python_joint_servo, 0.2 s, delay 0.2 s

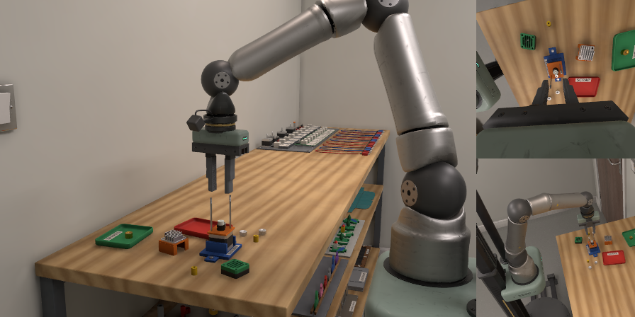R joints 52 21 71 114 -23 61 -55, 458 55 147, 0 0 -100, 100 -10 0, 28. Torso joints 432. Camera 59 998 414, 35 -92 -20, -93 -36 0
arm.servo_j([0.906, 0.369, 1.239, 1.982, -0.401, 1.065, -0.964])
arm.gripper.move(0.028)
torso.move(0.432)

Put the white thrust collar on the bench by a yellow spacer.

arm.servo_j([0.878, 0.390, 1.207, 2.005, -0.427, 1.030, -0.941])
